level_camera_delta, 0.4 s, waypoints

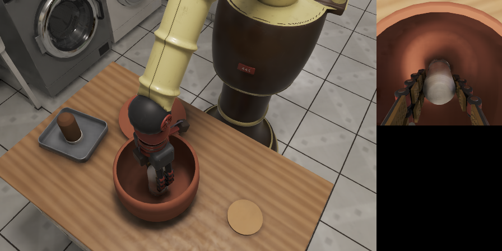R -53 766 357, 1 100 0, -63 0 78, 48. Camera 864, 3 83 56, 100 -4 0

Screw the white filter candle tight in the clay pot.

R500501500501520500490
